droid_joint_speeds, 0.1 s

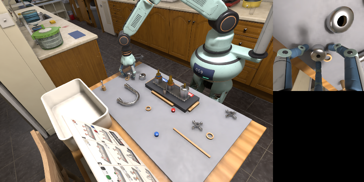R joints 34 45 90 5 41 -61, 456 -316 892, 1 0 -100, 92 40 1, 60, tips 0 -38 146, 33 19 147, -33 19 146. Torso joints 314. Base. Camera 896 406 1472, -41 -63 -66, -77 62 -12

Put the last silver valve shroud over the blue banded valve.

[0.00, 0.00, 0.00, 0.00, 0.00, 0.00, 0.62, 0.000, 0.041, 0.000, -0.041, -0.032, 0.000, 0.042, -0.020, 0.000, 0.000, 0.000, 0.000, 0.00]
